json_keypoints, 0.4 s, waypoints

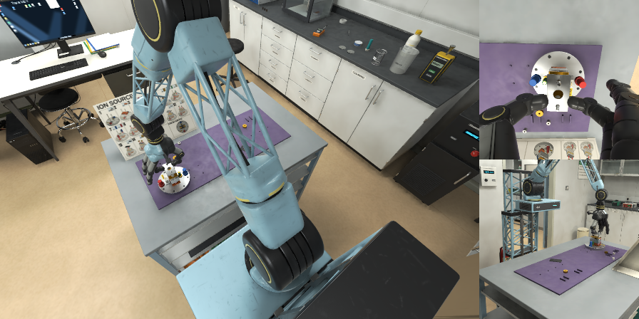R 644 89 119, -2 2 -100, 6 100 2, 31, tips 0 -30 158, 30 95 176, 0 24 161, -30 95 176. Base. Camera 0 160 913, 49 -36 -80, -59 -81 0
{"arm": {"points": [645.9, 87.0, 239.4, 642.3, 63.5, 119.0, 645.4, 114.8, 119.8], "thumb": [0.0, -30.4, 158.3], "index": [30.3, 94.9, 176.1], "middle": [0.0, 24.3, 160.6], "ring": [-30.3, 94.7, 176.2]}, "base": [0.0, 0.0, 0.000]}

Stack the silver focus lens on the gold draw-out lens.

{"arm": {"points": [649.9, 84.3, 225.6, 644.2, 70.1, 105.2, 646.4, 106.6, 106.3], "thumb": [0.0, -27.4, 157.3], "index": [30.3, 95.0, 176.0], "middle": [0.0, 20.3, 158.6], "ring": [-30.3, 94.5, 176.2]}}
